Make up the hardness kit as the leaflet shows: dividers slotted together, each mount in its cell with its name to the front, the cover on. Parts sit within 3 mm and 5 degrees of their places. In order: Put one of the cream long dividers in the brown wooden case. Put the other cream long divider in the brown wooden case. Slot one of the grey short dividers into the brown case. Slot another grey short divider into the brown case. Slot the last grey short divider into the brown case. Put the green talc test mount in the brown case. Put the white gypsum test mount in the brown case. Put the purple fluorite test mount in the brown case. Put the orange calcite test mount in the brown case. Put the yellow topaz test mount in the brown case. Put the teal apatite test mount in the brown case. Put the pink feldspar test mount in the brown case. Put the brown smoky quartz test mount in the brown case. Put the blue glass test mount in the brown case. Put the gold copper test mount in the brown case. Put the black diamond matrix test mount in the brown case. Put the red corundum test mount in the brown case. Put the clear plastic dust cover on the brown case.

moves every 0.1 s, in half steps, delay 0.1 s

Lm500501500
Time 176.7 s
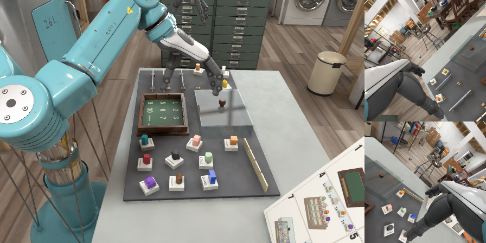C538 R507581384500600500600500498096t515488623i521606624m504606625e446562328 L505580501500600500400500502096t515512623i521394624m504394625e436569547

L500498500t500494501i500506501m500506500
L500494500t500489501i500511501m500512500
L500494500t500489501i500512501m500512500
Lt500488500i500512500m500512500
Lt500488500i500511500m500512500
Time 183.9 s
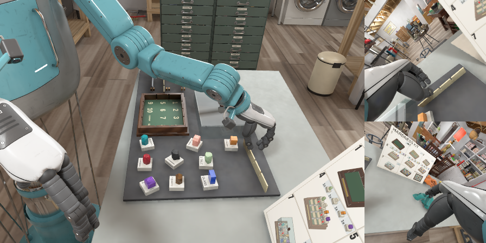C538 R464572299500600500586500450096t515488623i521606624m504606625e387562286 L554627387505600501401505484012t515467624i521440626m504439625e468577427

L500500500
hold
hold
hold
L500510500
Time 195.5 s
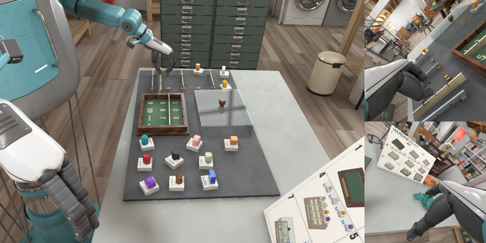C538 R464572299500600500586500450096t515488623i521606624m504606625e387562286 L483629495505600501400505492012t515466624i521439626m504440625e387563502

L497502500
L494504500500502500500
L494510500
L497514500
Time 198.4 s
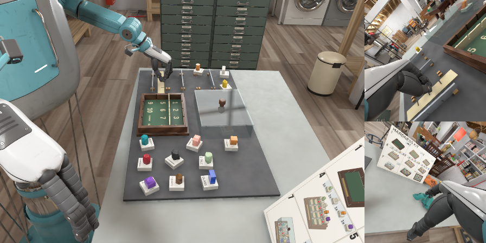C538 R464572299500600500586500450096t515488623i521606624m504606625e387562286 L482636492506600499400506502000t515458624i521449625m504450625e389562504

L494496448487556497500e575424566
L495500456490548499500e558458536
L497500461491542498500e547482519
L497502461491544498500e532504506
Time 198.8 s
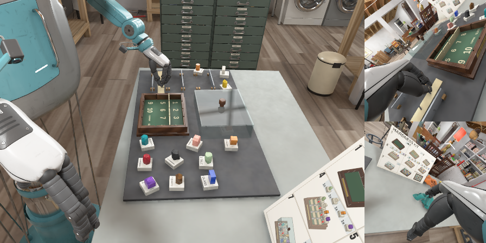C538 R464572299500600500586500450096t515488623i521606624m504606625e387562286 L481635480505599488410510542000t515459624i521449626m504450625e404548518

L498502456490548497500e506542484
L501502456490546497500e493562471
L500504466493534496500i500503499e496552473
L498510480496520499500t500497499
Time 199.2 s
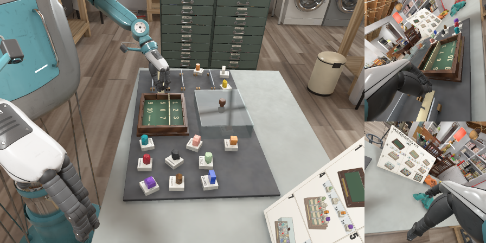C538 R464572299500600500586500450096t515488623i521606624m504606625e387562286 L481636472502598481427515567000t515459624i521449626m504450625e405557514

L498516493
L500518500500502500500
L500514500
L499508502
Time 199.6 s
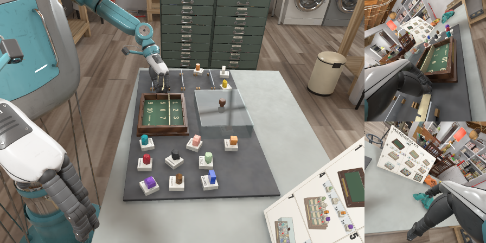C538 R464572299500600500586500450096t515488623i521606624m504606625e387562286 L481639470502598479432516571000t515459624i522449626m504450625e406560512

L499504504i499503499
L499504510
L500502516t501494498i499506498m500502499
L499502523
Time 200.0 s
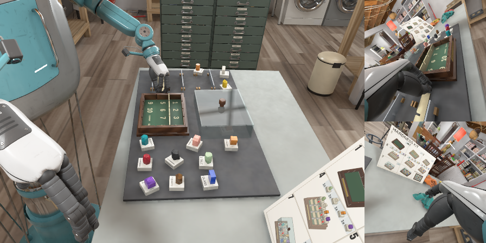C538 R464572299500600500586500450096t515488623i521606624m504606625e387562286 L481640471502598479432516571000t515458624i521448626m504450625e405561512

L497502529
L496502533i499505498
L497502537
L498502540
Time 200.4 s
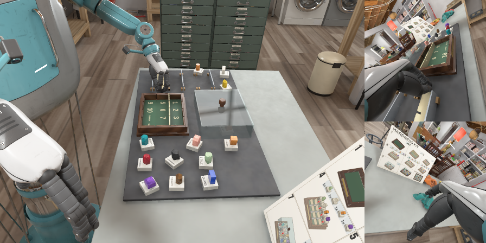C538 R464572299500600500586500450096t515488623i521606624m504606625e387562286 L480640476502598479432516571000t515458624i521449626m504450625e404561511

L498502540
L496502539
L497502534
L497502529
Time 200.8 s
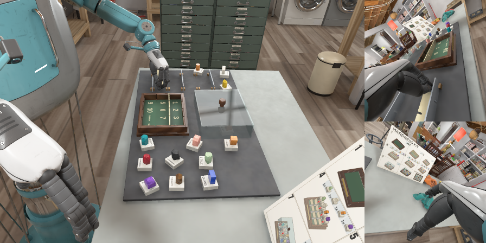C538 R464572299500600500586500450096t515488623i521606624m504606625e387562286 L479640485502598479432516571000t515457624i521449626m504451624e403561511

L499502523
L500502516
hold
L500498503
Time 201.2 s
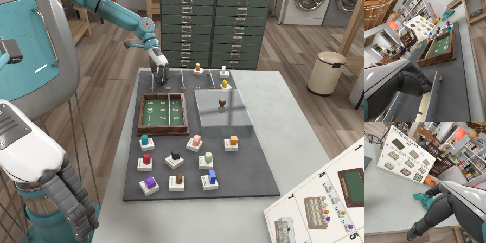C538 R464572299500600500586500450096t515488623i521606624m504606625e387562286 L479640489502598479432516571000t515457624i521449626m504451624e404561511

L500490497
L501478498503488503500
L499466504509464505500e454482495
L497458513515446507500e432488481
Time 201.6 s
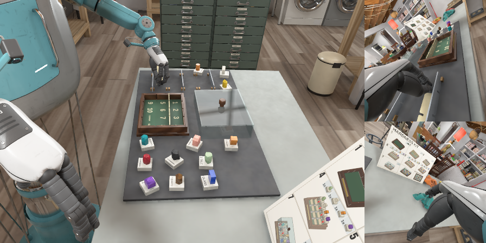C538 R464572299500600500586500450096t515488623i521606624m504606625e387562286 L479638489502598480429515569000t515457624i521449626m504451624e402559512

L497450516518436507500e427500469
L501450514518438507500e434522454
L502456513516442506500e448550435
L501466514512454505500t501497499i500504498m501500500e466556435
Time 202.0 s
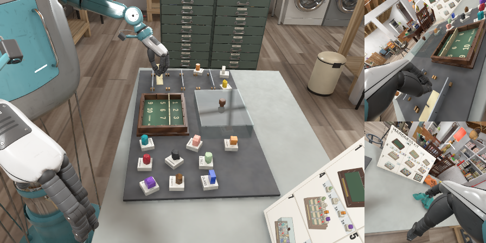C538 R464572299500600500586500450096t515488623i521606624m504606625e387563286 L479628492502600493407504536000t515457624i521449626m504451624e388559506

L500478513507466504500e482538456
L499488507506480502500t501498499i500503499
Lm500501500
hold
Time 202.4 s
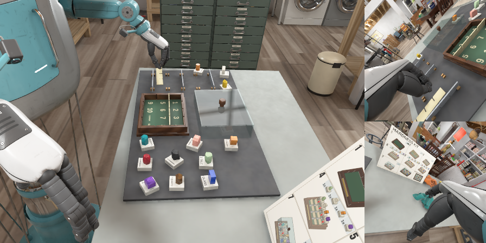C538 R464572299500600500586500450096t515488623i521606624m504606625e387563286 L478622494500600500400500510000t515458624i522448626m505450625e383568496

Lt500497499
Lt500497499
hold
Lt500503501i500494502m500501499
Lt500518503i501477504m501510485
Lt498537503i496457501m501512465
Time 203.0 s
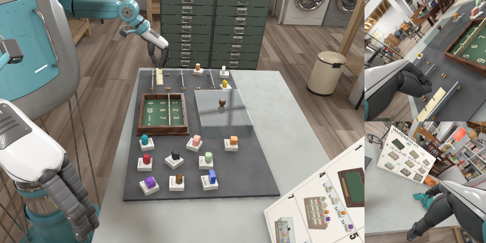C538 R464572299500600500586500450096t515488623i521606624m504606625e387563286 L479622494500600500400500510000t515463625i522441628m505454621e383568496

Lt499545499i495456497m502505456
Lt501534497i495472496m501496467
Lt501522495i496484495
hold
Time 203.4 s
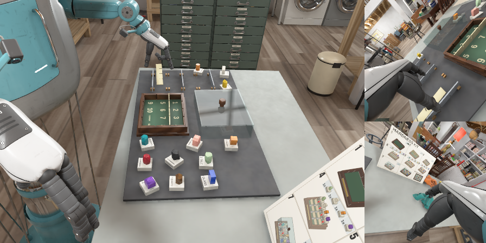C538 R464572299500600500586500450096t515488623i521606624m504606625e387563286 L479623494500600500400500510060t515505625i517400626m506459577e383568496

Lm500499498
hold
Lt501490501i500504500
L500500503t501484501i500510500
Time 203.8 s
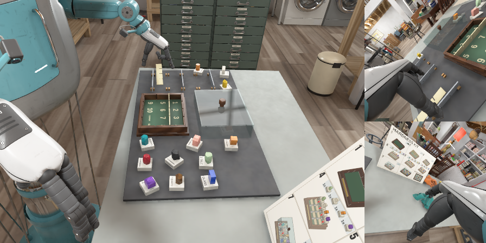C538 R464572299500600500586500450096t515488623i521606624m504606625e387563286 L479623494500600500400500510067t515510623i515400625m506457574e383568496

L500500506500498500500t500484498i500510500
L498500512500496500500t500486490i500506498
L499500517500496500500t500487483i500507490
L497500521500494500500t500490486i500511483
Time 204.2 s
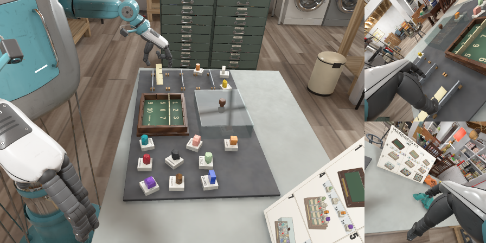C538 R464572299500600500586500450096t515488623i521606624m504606625e387563286 L478622496500600500400500508043t516491618i515411625m506457574e383568496

L498500524500494497500t501490491i501511484
L497500529500492497500t500496497i501510491
L497500531501492498500t500496499i500503497
L498500530500492500500i500503499
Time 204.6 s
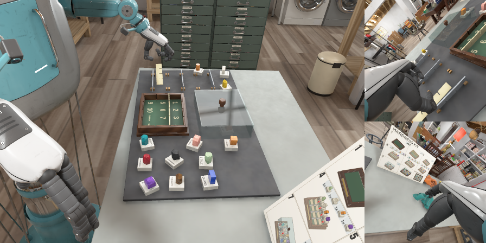C538 R464572299500600500586500450096t515488623i521606624m504606625e387563286 L478622503501600500400501503025t516481607i516426608m506457574e382567496

L497500529498492499500i500503499
L497500531500492497500t500501500i500502500
L497500531501492498500t500499499i500502499
L497500529501492498500t501494498i501506498m500500497
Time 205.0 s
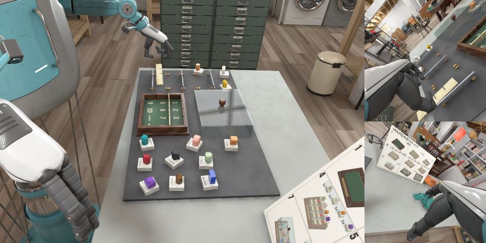C538 R464572299500600500586500450096t515488623i521606624m504606625e387563286 L477622509503600500400503497023t516480606i517428607m506457574e382566497

L497502529501492498500t500501500i500501500m500499500
L497506529501492498500t501500501i500498501m500500501
L498518524500494500500t500502501
L499538520500496500500
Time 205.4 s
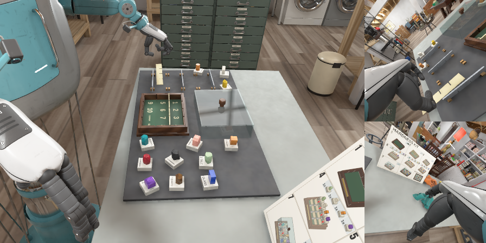C538 R464572299500600500586500450096t515488623i521606624m504606625e387563286 L477624515503600501400503491021t517479606i517428607m506457574e382566497

L498552514500496500500
L499550507
L499534504
L500516503501500498500
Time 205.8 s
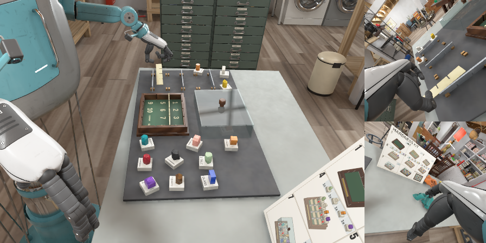C538 R464572299500600500586500450096t515488623i521606624m504606625e387563286 L476634517503600500401503490022t517479606i517427607m506457574e384569495

hold
hold
hold
L500510500
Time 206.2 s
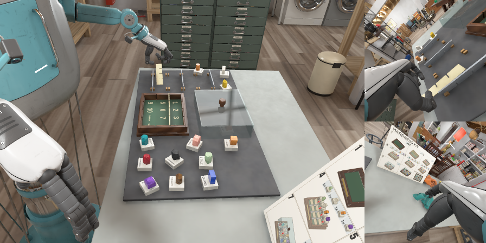C538 R464572299500600500586500450096t515488623i521606624m504606625e387563286 L476634517504600501401504490022t517479606i517427607m506457574e384569495

L498520499499498502500
L498528499
L500530500
L500530500
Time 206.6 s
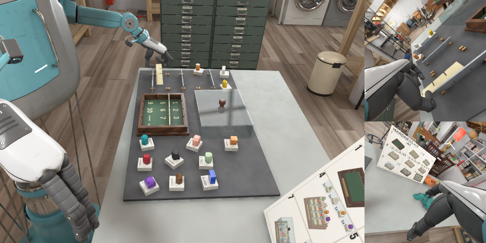C538 R464572299500600500586500450096t515488623i521606624m504606625e387563286 L476639517503600500401503489022t517479606i517427607m506457574e386571494

L501526498
L500522500
L500516500
L500512500
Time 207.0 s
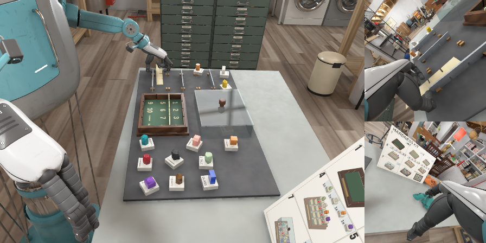C538 R464572299500600500586500450096t515488623i521606624m504606625e387563286 L476644517503600500401503489022t517479606i517427607m506457574e387572494

L500506500
hold
L500504500t500497500i500503500
Lt501495500i500505500
hold
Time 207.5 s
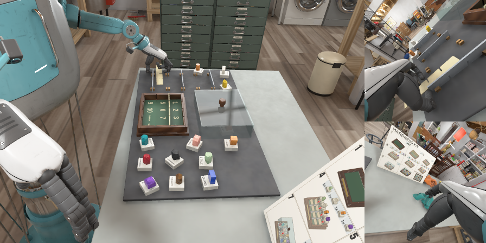C538 R464572299500600500586500450096t515488623i521606624m504606625e387563286 L476644517503600500401503489021t516478606i517429607m506457574e387573493

Li501505500
Li501505500
hold
Lt500497500i500505500
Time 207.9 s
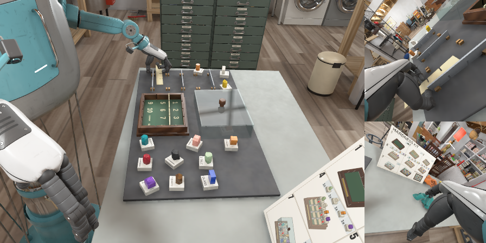C538 R464572299500600500586500450096t515488623i521606624m504606625e387563286 L476645517503600500401503489015t517475606i518434607m506457574e387573493

Lt500496500i500505500
Li500505500
Lt500499500i500501499
L500506500499500502500t501497499i501503498m500500497
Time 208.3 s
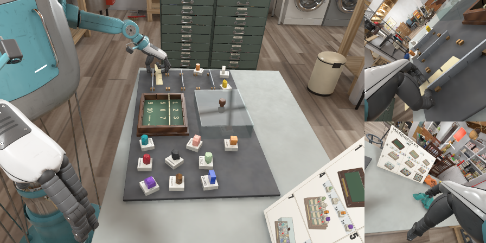C538 R464572299500600500586500450096t515488623i521606624m504606625e387563286 L476644517503600500401503489012t517474607i518437608m506457574e387573493

hold
Li501504498m500500497
Lt500498499m500500497
hold
Lm500500497
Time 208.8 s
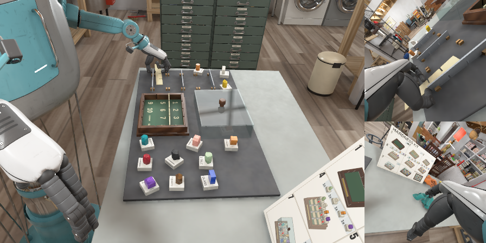C538 R464572299500600500586500450096t515488623i521606624m504606625e387563286 L476644517503600500401503489012t517473606i518436608m507457570e387573494

hold
Lm500500497
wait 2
L503500500m500499498
L503496500
L503488500
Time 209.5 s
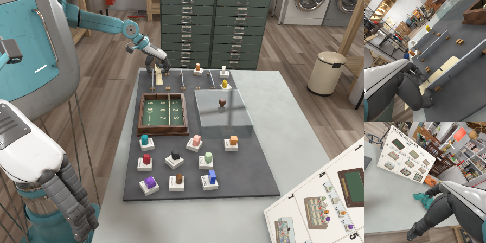C538 R464572299500600500586500450096t515488623i521606624m504606625e387563286 L476644517502600500401502489012t517473607i518436608m507456566e387573494

L500482500
L498480499
L499480502
L499480502
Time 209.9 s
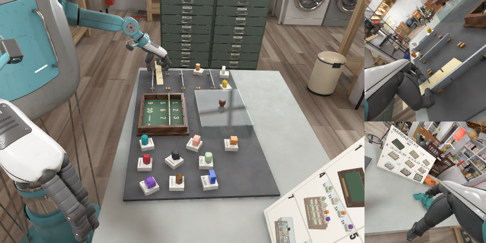C538 R464572299500600500586500450096t515488623i521606624m504606625e387563286 L476641517503600500401503489012t517473607i518436608m507456565e386571494

L500482500
L501488498
hold
hold
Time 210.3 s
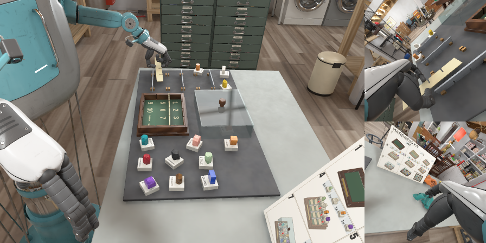C538 R464572299500600500586500450096t515488623i521606624m504606625e387563286 L476638517503600500401503489012t517473607i518436608m507456565e386570495

hold
L500492500
L500482500
L499468502e492494501
L500456500
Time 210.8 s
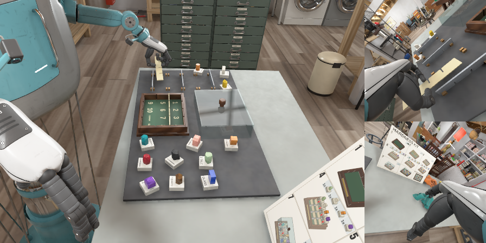C538 R464572299500600500586500450096t515488623i521606624m504606625e387563286 L476635517502600500401502489012t517473607i518436608m507456565e385569495

L500452497500504500500
L504454495500508500500
L506456492500512500500e499488510
L509460489500518500500e505498504
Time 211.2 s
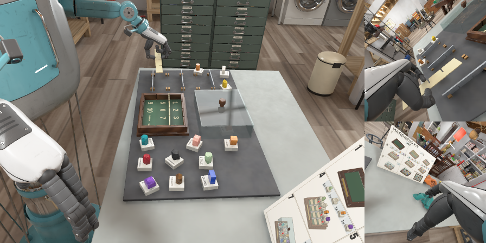C538 R464572299500600500586500450096t515488623i521606624m504606625e387563286 L477626516503600500400503491012t517473607i518436608m507456565e383566497

L511474483500526500500e513506503
L515492479500534500500e522510505
L519500474500542500500e528504516
L522500471500548500500
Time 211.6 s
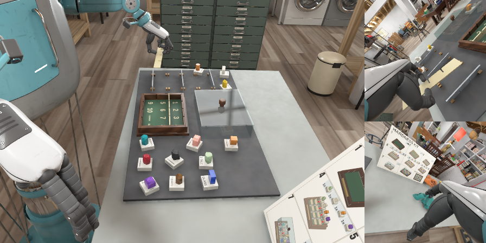C538 R464572299500600500586500450096t515488623i521606624m504606625e387562286 L479621512503600500401503513012t517473607i518436608m507456565e387567499

L524500465500554500500
L528500461500560500500
L529500457499566502500
L533500455499572502500
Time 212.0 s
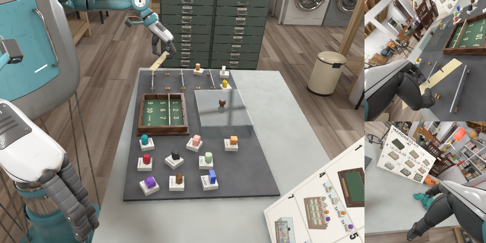C538 R464572299500600500586500450096t515488623i521606624m504606625e387562286 L484621506502600499412502547012t517473607i518436608m507456565e394565505

L535500453500576500500
L534500450500576500500
L534500450500576500500
L534500450500576500500
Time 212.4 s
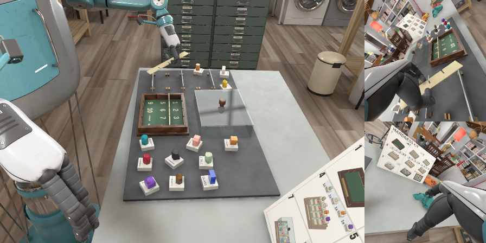C538 R464572299500600500586500450096t515488623i521606624m504606625e387562286 L492621494501600498454502589012t517473607i518436608m507456565e417563512

L535498453500576500500
L535498453499576502500
L534500450499576502500
L534500450500576500500
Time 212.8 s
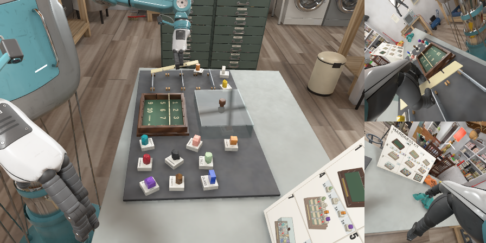C538 R464572299500600500586500450096t515488623i521606624m504606625e387562286 L498621486500600497502503600012t517473607i518436608m507456565e434560513

L533500452500574500500e605478469
L535498453500574500500
L535500453500574500500
L534500450498576499500
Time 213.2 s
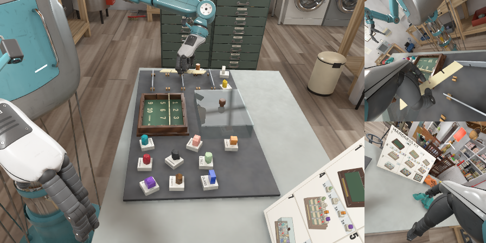C538 R464572299500600500586500450096t515488623i521606624m504606625e387562286 L506621474498600498560503580012t517473607i518436608m507456565e461558502

L534500448498576499500e576508426
L536498449501574498500t499498498i500504499e572492428
L533496455501570498500e565482432
L529498457500566500500e557480436
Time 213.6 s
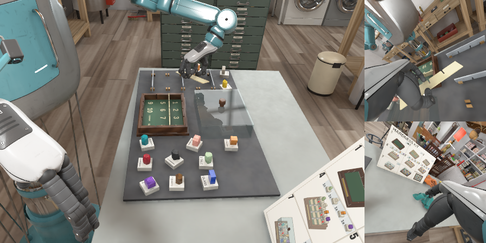C538 R464572299500600500586500450096t515488623i521606624m504606625e387563286 L512621465497600499590503544012t517473607i518436608m507456565e472558491

L525500461500558500500e546482442
L524500465501550498500e536484449
L519498472501544498500e528484458
L515500476500538500500e523486464
